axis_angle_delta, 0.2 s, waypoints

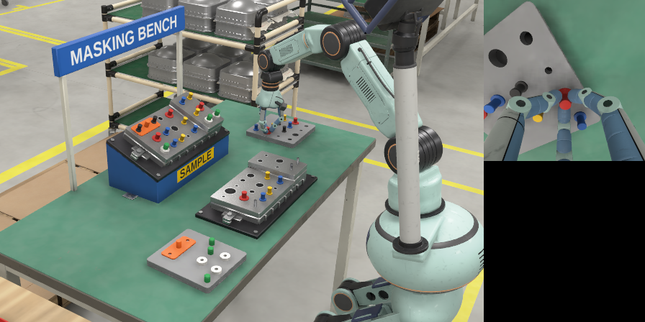R 521 -210 37, -1 1 -100, 87 49 0, 11, tips 0 -12 147, 12 7 147, -13 7 147. Base. Camera -379 1573 949, 43 -77 -46, -86 -51 4

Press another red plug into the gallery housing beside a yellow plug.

position: 0.0 0.0 1.0; gripper: 0.0; thumb: 0.0 0.8 -0.5; index: -1.1 -0.6 -0.6; middle: 1.1 -0.6 -0.6
base: 0.0 0.0 0.0
